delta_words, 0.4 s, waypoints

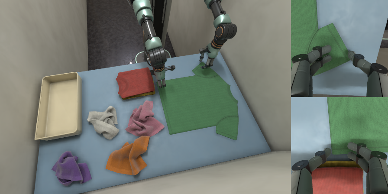R 91 716 417, 17 98 4, 19 1 -98, 35, tips 0 -27 146, 12 25 146, -12 25 146. L 364 715 550, -10 99 -2, -18 1 98, 34, tips 0 26 145, 12 -25 146, -12 -25 146. Base. Camera 760, 0 92 40, 100 0 0

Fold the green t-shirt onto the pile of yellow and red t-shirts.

R right 4 down 24 tipright 1 open 1t500500500i500500500m500500500 L left 3 down 24 near 1 tipaway 0 open 1t500500500i500500500m500500500 B500500500
